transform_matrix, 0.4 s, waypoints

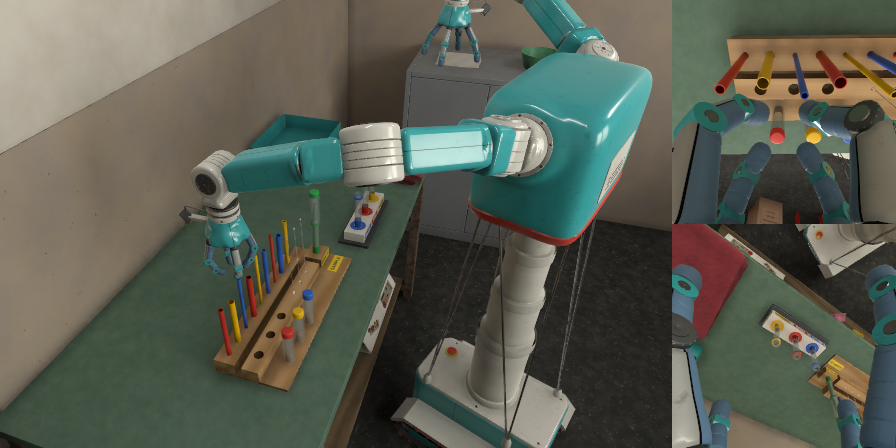R 359 -110 477, 0 0 -100, -19 98 0, 126, tips 0 -73 123, 72 0 123, 0 72 123, -72 0 123. L 390 668 240, 0 -1 -100, 91 -42 0, 32, tips 0 23 123, 22 0 123, 0 -23 123, -23 0 123. Base. Camera -255 1131 903, 51 -63 -59, -78 -63 -1
right matrix: -0.982 -0.187 0.003 0.359 -0.187 0.982 -0.003 -0.110 -0.002 -0.004 -1.000 0.477; gripper: 0.126; thumb: 0.000 -0.073 0.123; index: 0.072 0.000 0.123; middle: 0.000 0.072 0.123; ring: -0.072 0.000 0.123
left matrix: 0.425 0.905 -0.004 0.390 0.905 -0.425 -0.005 0.668 -0.007 -0.002 -1.000 0.240; gripper: 0.032; thumb: 0.000 0.023 0.123; index: 0.022 0.000 0.123; middle: 0.000 -0.023 0.123; ring: -0.023 0.000 0.123
base: 0.000 0.000 0.000

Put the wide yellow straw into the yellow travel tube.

right matrix: -0.982 -0.188 0.001 0.359 -0.188 0.982 -0.004 -0.110 -0.001 -0.004 -1.000 0.478
left matrix: 0.425 0.905 0.005 0.388 0.905 -0.425 -0.020 0.690 -0.016 0.013 -1.000 0.190; thumb: 0.000 0.022 0.123; index: 0.023 0.000 0.123; middle: 0.000 -0.022 0.123
